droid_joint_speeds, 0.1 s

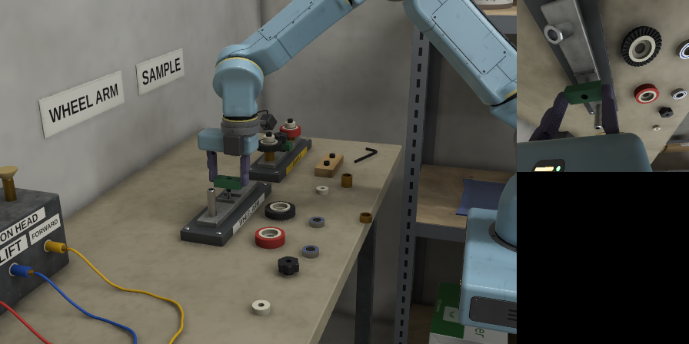R joints -1 37 23 93 -34 62 -75, 580 158 926, 1 0 -100, -100 1 -1, 51. Torso joints 468. Camera 190 1119 1337, 33 -87 -36, -94 -34 -3

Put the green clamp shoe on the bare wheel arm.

[-0.01, 0.03, -0.01, 0.02, 0.00, -0.05, 0.03, 0.42, -0.001]
